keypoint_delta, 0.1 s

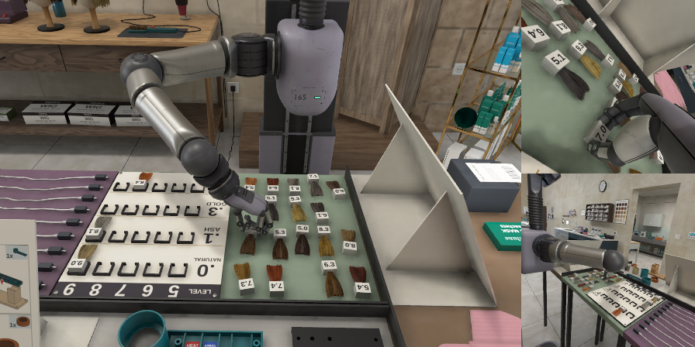R -10 554 579, 0 100 0, 99 0 -15, 22, tips 13 21 104, 20 56 105, 5 56 105, -9 34 52. Base. Camera 1433, 1 58 82, 100 -1 0

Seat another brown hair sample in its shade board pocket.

R500482499515501498485501502t500506499i500498499m500497499r500500499 B500500500
